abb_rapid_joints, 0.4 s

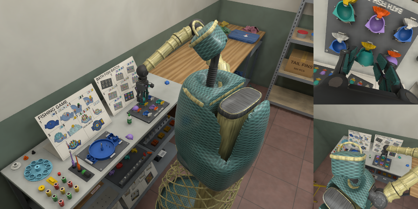R joints 117 26 54 118 -77 -59 65, 608 -19 73, -1 0 -100, -27 96 1, 57. Torso joints 622. Camera -512 903 1137, 57 -55 -61, -67 -74 3
MoveAbsJ [116.8,26.1,53.6,118.2,-77.3,-58.6,64.9], vmax, fine, tool0;
g_MoveTo 56.8;
Set_torso [622.1];

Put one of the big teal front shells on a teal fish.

MoveAbsJ [115.3,25.7,52.5,118.1,-79.4,-57.3,65.4], vmax, fine, tool0;
g_MoveTo 47.2;
